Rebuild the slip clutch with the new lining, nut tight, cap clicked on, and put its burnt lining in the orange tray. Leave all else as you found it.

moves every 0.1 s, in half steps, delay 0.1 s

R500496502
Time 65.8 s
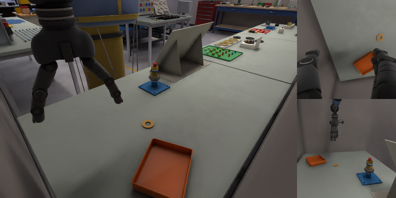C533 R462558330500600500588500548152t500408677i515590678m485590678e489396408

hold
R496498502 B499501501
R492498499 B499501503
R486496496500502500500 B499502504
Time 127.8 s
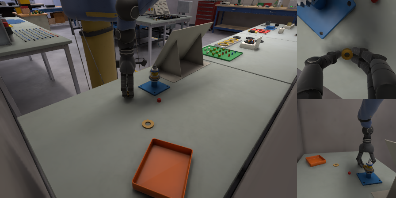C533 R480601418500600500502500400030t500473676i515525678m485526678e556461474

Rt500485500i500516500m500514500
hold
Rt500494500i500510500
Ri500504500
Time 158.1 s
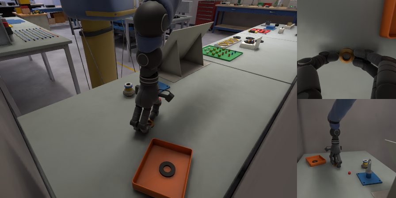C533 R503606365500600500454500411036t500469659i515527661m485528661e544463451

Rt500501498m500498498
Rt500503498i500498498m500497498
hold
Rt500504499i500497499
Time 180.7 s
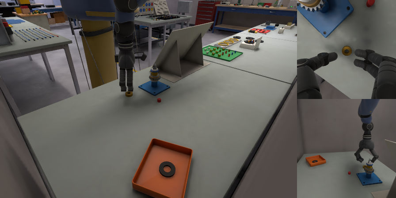C533 R480595418500600500501500400042t500466660i515530660m485531660e556453472

R500496504t500494504i500499500m500499500
Rt500500497m500499500
Rt500504494i500501500
Rt500505496
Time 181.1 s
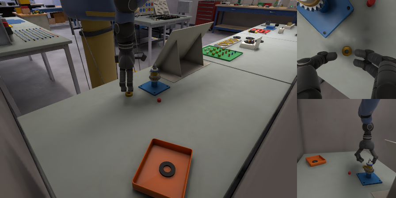C533 R480595418500600500501500400042t500464661i515529660m485530660e556453472

hold
R500496500t500502500
hold
hold
R498500504
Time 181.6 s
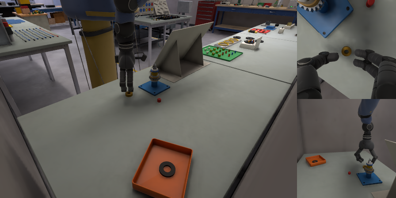C533 R480595418500600500501500400039t500468659i515530660m485530660e556453472

R498510504
R500524504
R500534504
R498540504
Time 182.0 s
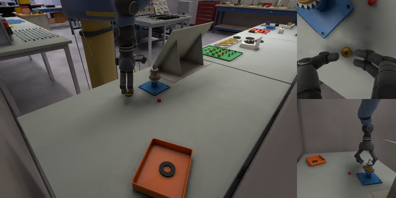C533 R480599418500600500501500400038t500469659i515530660m485530660e556456472

R498532504
R498522502
hold
hold
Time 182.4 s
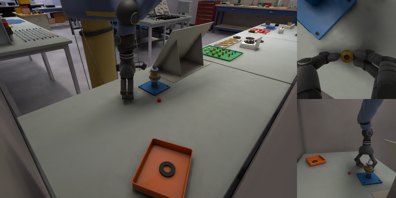C533 R480606418500600500501500400038t500469659i515530660m485530660e555462472

R500496504
hold
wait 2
Rt500505500i500495500m500495500
hold
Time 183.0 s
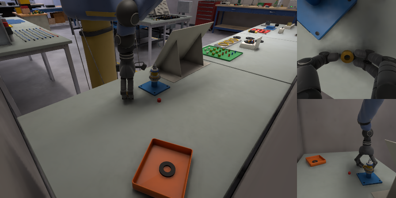C533 R480606418500600500501500400038t500469659i515529660m485530660e555463472

Ri500495500m500495500
Rt500503500i500495500m500495500
Ri500495500m500495500
Rt500498499i500499500m500501500
Rt500500498m500500499
R500498502t500502498i500499499m500498499
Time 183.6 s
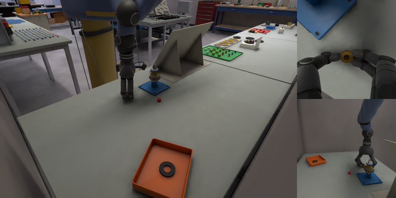C533 R480606418500600500501500400028t500472659i515523660m485524660e555463472

Rt500505498i500497498m500496498
Rt500504499
Rt500505499i500496499m500496499
Rt500504499
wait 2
R498476502
R500452502
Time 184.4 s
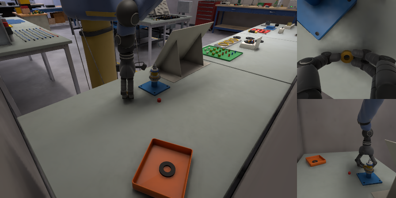C533 R480606418500600500501500400026t500474658i515522660m485523660e555463472

R500422502
R500404504e500418502
R503394506502496500500
R511396509502492500500
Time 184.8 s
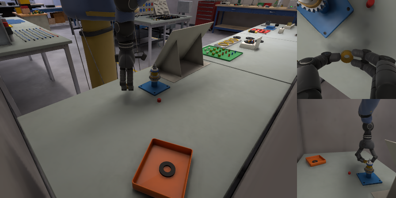C533 R480592418500600499501499400026t500474658i515522660m485523660e556451473

R524406517500482500500
R539418527500474500500
R551444532500468502500e514456572
R555468534502466502500
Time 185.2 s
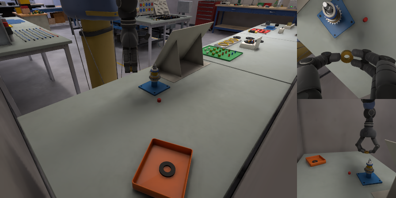C533 R485572421501600500513499401026t500474658i515522660m485523660e558435483

R555488534502464500500
R555498532500464500500
R553504534500464500500
R553502534500464500500
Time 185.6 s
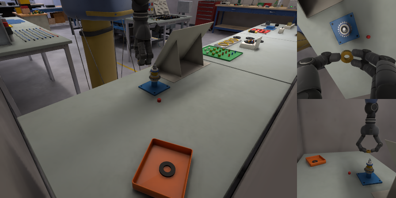C533 R496569428500600500538500408026t500474658i515522660m485523660e561431499

R553502534500466498500
R549502534500470498500e506502551
R535500526500476500500e502500536
R523498515500484500500
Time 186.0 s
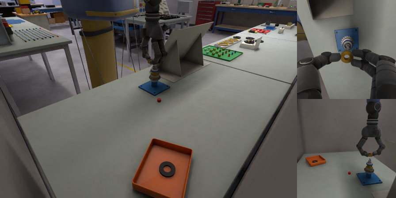C533 R508570435500600500560500420026t500474658i515522660m485523660e564433512

R509498507
Rt500504499i500496498m500495498
hold
hold
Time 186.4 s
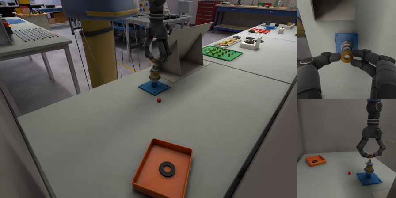C533 R511570436500600500565500424026t500474658i515522660m485523660e564432516

R500510504
R500524504
R500528502
R500522502
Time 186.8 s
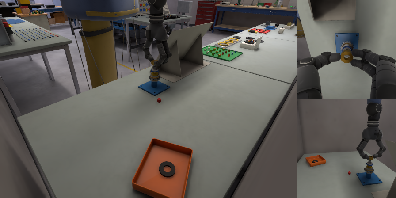C533 R511573437500600500565500424026t500474659i515522660m485523660e564435516

R498516504
R498512504
hold
hold
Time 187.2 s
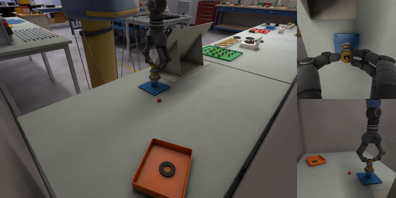C533 R511578436500600500565500424026t500474658i515522660m485523660e565438515

R500500504500518500500i500496498m500494497
R500500504500542500500t500506498i500494498m500493497e499494492
R500500504500568500500
R500500504500588500500e497486488
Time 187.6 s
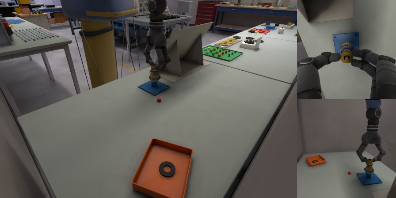C533 R511578436500600500554500416026t500474658i515522659m485523660e565438514

R500500504500598500500
R500498504500602500500e497484488
R499498506500602500500
R500500504500600500500e497482488
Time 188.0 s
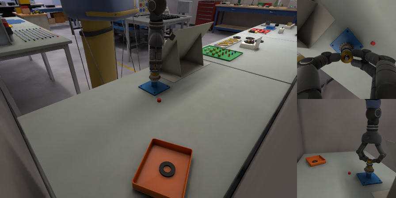C533 R511578436500600500490500401026t500474658i515522660m485523660e564434512

R500500504500600502500
R500500504500602500500e497482488
R500500504500602500500
R502500504500600500500e496482485
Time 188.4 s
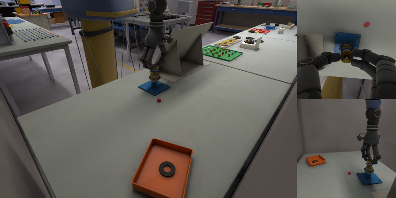C533 R511578436500600500426500433026t500474658i515522660m485523660e563430510

R502498504500600502500
R502498504500602500500e495482487
R500500504500602500500e494482481
R500500504500600500500
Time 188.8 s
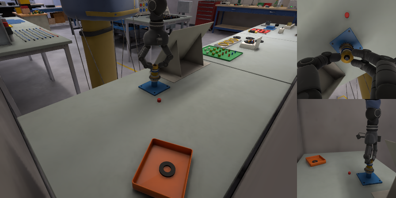C533 R511578436500600500400500499026t500474658i515522660m485523660e562426507

R500498504500600500500e494482483
R502498504500602500500
R500498504500602500500e494482483
R500498504500600502500e492482481
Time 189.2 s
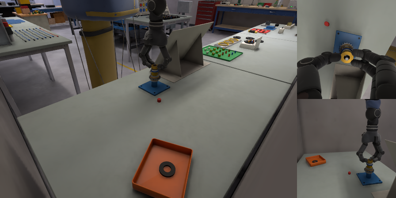C533 R511578436500600500425500566026t500474658i515522660m485523660e560422504

R500498504500600502500
R500498504498602500500e492482483
R500498504498602500500
R500498504500600500500e490482479
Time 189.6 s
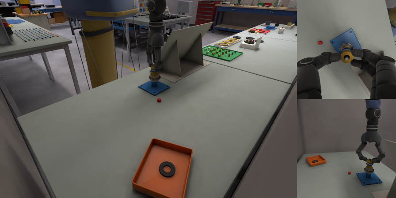C533 R511578436500600500488500599025t500474658i515522660m485523660e558417500

R500498504500600500500
R500498504500602502500e490482481
R500498504500602502500
R500498504500600500500
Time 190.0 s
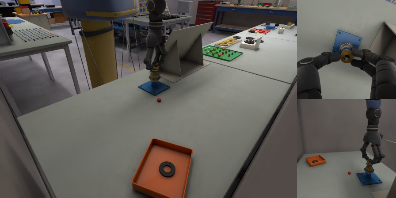C533 R511578436500600500557500582025t500474658i515522660m485522660e556413497

R500498504500600500500e489484477
R500498504500600500500
R500498504500600502500e487482476
R500498504500598502500
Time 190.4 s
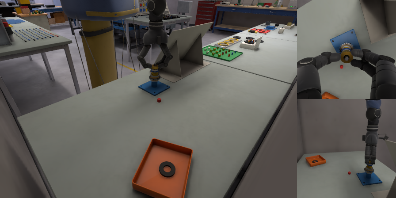C533 R511578436500600500597500522025t500474658i515521660m485522660e554408493

R500498504500596500500
R498498504498566500500
R498498504500528500500
R498498504500506500500
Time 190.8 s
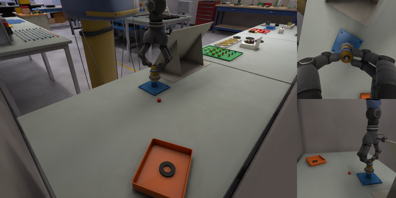C533 R511578436500600500592500460026t500474658i515522660m485522660e552405490

hold
Rt500505499i500495498m500494497
R498498504500498500500t500502500i500498499m500497499
R498498504500496500500t500499500i500501500m500501500
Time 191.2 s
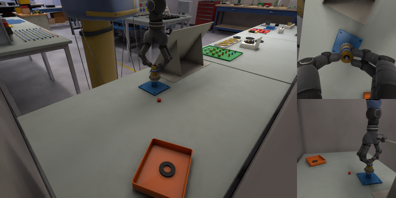C533 R511578436500600500590500457026t500474659i515522660m485523660e551405490

R498500504500492500500t500498500i500502500m500502500
R500500504500488500500t500497500i500503500m500503500
R500498502500462500500t500496500i500503500m500503500e504510500
R498496502500426500500t500498500
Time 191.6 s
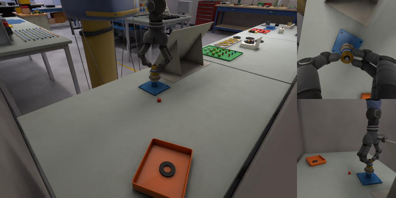C533 R511578436500600500593500464031t500471659i515524660m485525660e552405490

R498496502500406500500i500503500m500502500
R500498502500402500500e513524513
R500498502500402500500t500501500
R498498500500404498500
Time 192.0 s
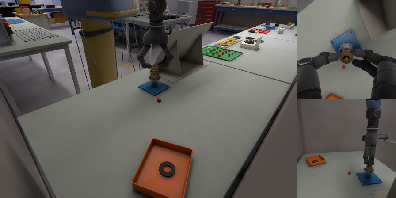C533 R511578436500600500595500530035t500470659i515527660m485527660e554409493

R498498502500404498500e511524509
R498498502500402500500
R500498502500402500500
R502498502500402500500e509522511
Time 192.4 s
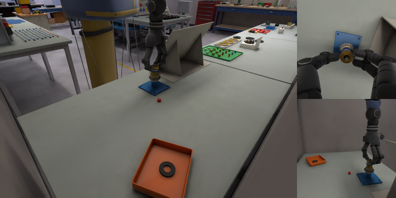C533 R511578436500600500552500585034t500470659i515528660m485528660e556413497

R500498502500402498500
R500498502500402498500
R500498502500404500500
R500496502500404500500e509522513
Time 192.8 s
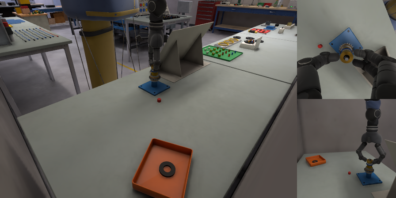C533 R511578436500600500483500599034t500471659i515528660m485528660e558417500

R500498504500402498500
R500498504500402498500
R500498502500402500500e509524513
R500496504500402500500
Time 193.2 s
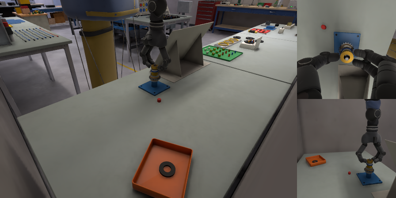C533 R511578436500600500423500564034t500471659i515528660m485528660e560422504

R500498504500404498500
R500498504500404498500e505524507
R500498504500402498500
R498498502500402500500e507520511
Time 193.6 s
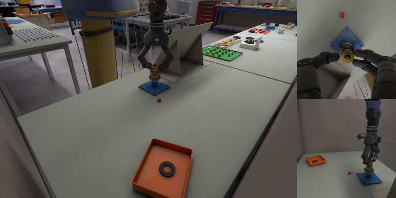C533 R512578436500600500400500498034t500471659i515528660m485528660e562426507

R498498502500402500500
R500498504500402498500
R498498504500404498500e505522507
R498496504500404500500
